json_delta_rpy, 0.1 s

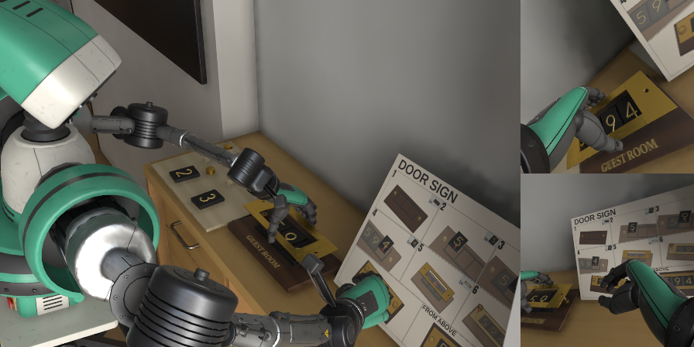R 454 -299 930, 26 76 -59, 97 -20 16, 13, tips 15 33 125, 24 61 125, 6 61 125, -10 40 66, -21 39 60. L 500 -25 867, -1 8 -100, -100 0 1, 84, tips 14 2 125, 21 -98 125, 4 -96 126, -12 -99 122, -27 -94 107. Base. Camera -96 -971 1701, 41 75 -52, 86 -51 -4

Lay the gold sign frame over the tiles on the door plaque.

{"left": {"position": {"x": -0.2, "y": 0.0, "z": -3.1}, "grip": 0.72, "thumb": {"thumb_x": 1.2, "thumb_y": -0.3, "thumb_z": -0.6}}}
